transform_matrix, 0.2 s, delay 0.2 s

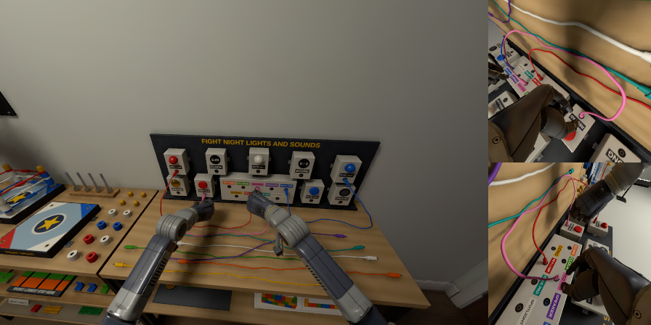R 631 -14 132, 93 -13 -35, 14 99 1, 8, tips 15 31 125, 15 63 126, 6 44 74, -10 40 66, -21 39 59. L 633 233 76, 87 40 -27, -26 86 45, 7, tips 15 -31 125, 15 -63 125, 7 -43 74, -10 -40 66, -21 -39 60. Base. Camera 122 8 626, 84 7 -54, 8 -100 0
right matrix: -0.344 0.143 0.928 0.631 0.058 0.990 -0.131 -0.014 -0.937 0.009 -0.348 0.132; gripper: 0.008; thumb: 0.015 0.031 0.125; index: 0.015 0.063 0.126; middle: 0.006 0.044 0.074; ring: -0.010 0.040 0.066; little: -0.021 0.039 0.059
left matrix: -0.411 -0.258 0.874 0.633 0.324 0.855 0.405 0.233 -0.852 0.450 -0.268 0.076; gripper: 0.007; thumb: 0.015 -0.031 0.125; index: 0.015 -0.063 0.125; middle: 0.007 -0.043 0.074; ring: -0.010 -0.040 0.066; little: -0.021 -0.039 0.060
base: 0.000 0.000 0.000

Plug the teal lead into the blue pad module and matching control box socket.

right matrix: -0.320 0.229 0.919 0.603 0.212 0.963 -0.166 -0.049 -0.923 0.142 -0.357 0.132
left matrix: -0.420 -0.516 0.746 0.604 0.091 0.794 0.601 0.242 -0.903 0.320 -0.287 0.084; middle: 0.007 -0.044 0.074
